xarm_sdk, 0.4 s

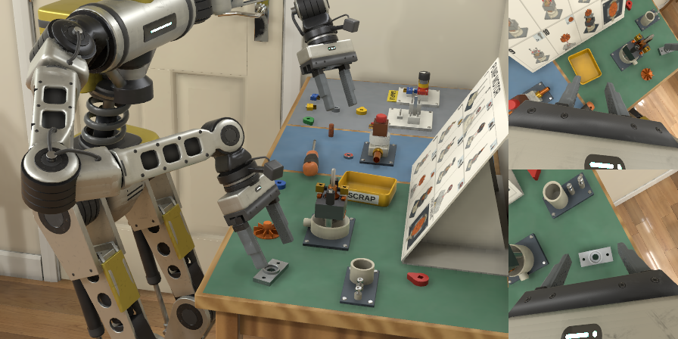R 458 -221 53, 48 -2 -88, -5 -100 0, 86. L 428 165 185, 46 -30 -84, -55 -84 0, 46. Base. Camera 944 -1324 753, -39 82 -42, 90 43 1
right.set_servo_cartesian([457.6, -221.3, 52.8, 180.0, -28.9, -2.7])
right.set_gripper_position(665)
left.set_servo_cartesian([428.5, 165.3, 185.2, 179.8, -33.3, -33.0])
left.set_gripper_position(352)
base.move(0.0, 0.0, 0.0)

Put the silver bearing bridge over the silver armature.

right.set_servo_cartesian([456.3, -220.7, 20.3, 180.0, -28.9, -2.7])
left.set_servo_cartesian([428.7, 165.2, 184.9, 179.7, -33.3, -33.0])
base.move(-0.2, 0.0, 0.0)
